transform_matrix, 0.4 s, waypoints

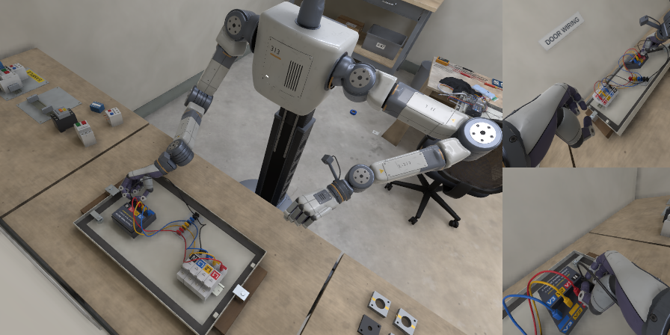R 657 -180 69, 72 30 -63, 42 -90 5, 0, tips 18 36 106, 18 57 107, 7 43 71, -10 41 62, -21 40 57. L 456 281 204, 39 -19 -90, -81 40 -44, 6, tips 18 -32 106, 18 -62 108, 7 -44 74, -10 -40 66, -21 -40 59. Base. Camera 938 361 942, -58 -29 -76, -58 80 14
right matrix: 0.554 0.425 0.716 0.657 0.306 -0.904 0.300 -0.180 0.774 0.053 -0.630 0.069; gripper: 0.000; thumb: 0.018 0.036 0.106; index: 0.018 0.057 0.107; middle: 0.007 0.043 0.071; ring: -0.010 0.041 0.062; little: -0.021 0.040 0.057
left matrix: -0.444 -0.806 0.391 0.456 -0.896 0.399 -0.194 0.281 0.000 -0.437 -0.900 0.204; gripper: 0.006; thumb: 0.018 -0.032 0.106; index: 0.018 -0.062 0.108; middle: 0.007 -0.044 0.074; ring: -0.010 -0.040 0.066; little: -0.021 -0.040 0.059
base: 0.000 0.000 0.000

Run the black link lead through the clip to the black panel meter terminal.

right matrix: 0.555 0.424 0.716 0.662 0.306 -0.904 0.299 -0.179 0.774 0.053 -0.631 0.088; thumb: 0.018 0.044 0.102; index: 0.020 0.049 0.104; ring: -0.010 0.041 0.061; little: -0.021 0.040 0.055
left matrix: -0.444 -0.806 0.391 0.456 -0.896 0.400 -0.194 0.281 0.000 -0.437 -0.900 0.204
